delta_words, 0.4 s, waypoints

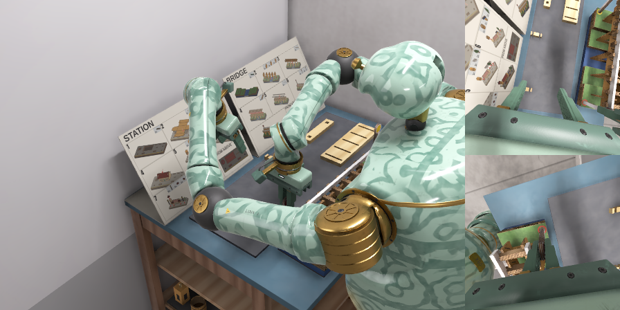R 91 884 997, -1 100 2, -73 -2 69, 11. L -43 802 1159, 29 91 31, 73 0 -68, 62. Base. Camera 1037, -3 59 81, 100 5 0

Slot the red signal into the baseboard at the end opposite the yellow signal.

R left 1 down 11 away 2 tipnear 1 tipright 1 close 3 L right 0 B500500500
